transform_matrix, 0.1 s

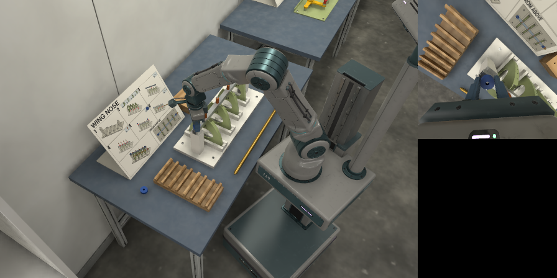R 261 -390 188, 0 0 -100, -44 -90 0, 31. Base. Camera 828 341 1255, -41 -47 -78, -75 66 0
matrix: 0.897 -0.443 0.000 0.261 -0.443 -0.897 0.003 -0.390 -0.002 -0.003 -1.000 0.188; gripper: 0.031
base: 0.000 0.000 0.000

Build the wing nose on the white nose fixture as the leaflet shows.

matrix: 0.550 -0.835 0.001 0.261 -0.835 -0.550 0.003 -0.389 -0.002 -0.003 -1.000 0.189; gripper: 0.020
